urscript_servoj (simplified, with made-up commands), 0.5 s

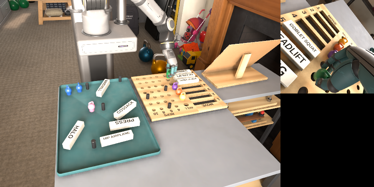R joints -4 56 54 116 81 -55 -62, 344 301 60, -19 0 -98, 98 5 -19, 20, tips 13 23 104, 18 55 105, 3 55 105. Torso joints 515. Base. Camera 1096 -95 548, -76 26 -60, 29 96 5
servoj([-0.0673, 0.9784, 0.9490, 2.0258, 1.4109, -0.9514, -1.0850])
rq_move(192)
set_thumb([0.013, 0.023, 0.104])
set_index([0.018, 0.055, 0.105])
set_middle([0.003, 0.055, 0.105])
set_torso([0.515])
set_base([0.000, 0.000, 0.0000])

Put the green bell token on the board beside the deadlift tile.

servoj([-0.0728, 1.0029, 0.9176, 2.0237, 1.3556, -0.9130, -1.1078])
rq_move(238)
set_thumb([0.013, 0.030, 0.103])
set_index([0.017, 0.052, 0.104])
set_middle([0.004, 0.052, 0.105])
set_base([0.000, 0.000, 0.0002])
